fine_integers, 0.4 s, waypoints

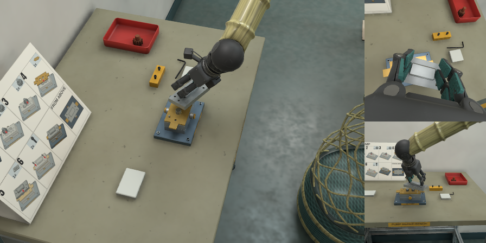R 832 45 139, 42 -40 -81, -72 -69 -3, 62. Camera 931 1039 1132, -6 -65 -76, -100 8 0
83158,4482,13931,25732,-11183,8404,6155

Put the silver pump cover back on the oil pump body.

82287,10276,12806,27933,-5034,10643,5172
